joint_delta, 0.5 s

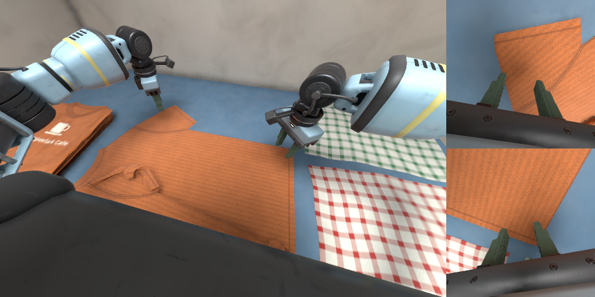R joints 126 28 -99 97 -83 82 -57, 510 -101 875, -4 3 -100, 82 58 -2, 42. L joints 113 47 -80 70 84 -94 -32, 614 386 875, -1 0 -100, -81 -59 0, 48. Torso joints 363. Base. Head 14 54. Camera 200 18 1253, 56 14 -81, 25 -97 0

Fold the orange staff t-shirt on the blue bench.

R492517481490468483661494 L503440474407500532286497 B500500500 E500499
